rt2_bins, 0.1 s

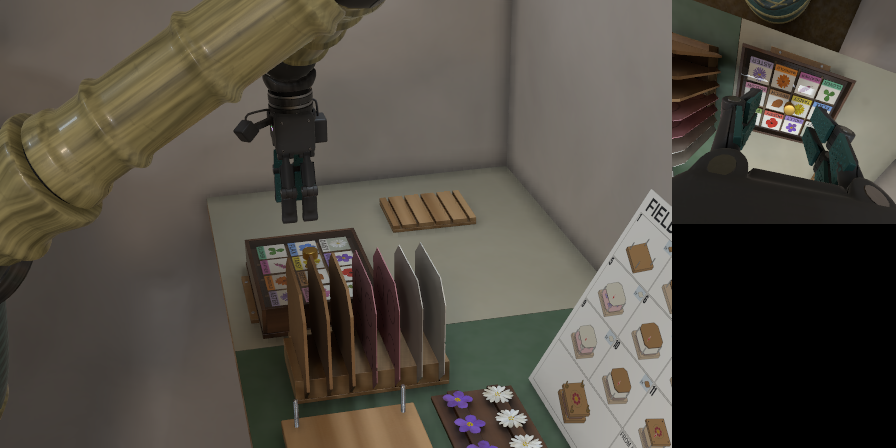R 612 -171 168, 0 0 -100, 59 81 0, 65. Base. Camera -394 -1237 832, 64 63 -43, 69 -73 -4

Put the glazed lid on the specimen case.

0 124 127 135 129 129 128 95 128 128 128
